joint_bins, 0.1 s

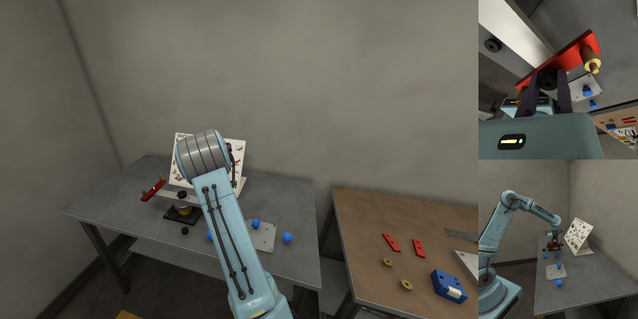R joints 1 35 -27 95 1 64 118, 560 -170 125, 0 0 -100, 17 -99 0, 28. Torso joints 500. Base. Camera 11 129 663, 68 -54 -50, -62 -79 0

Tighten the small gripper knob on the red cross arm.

125 128 124 129 130 127 141 0 127 128 128 128
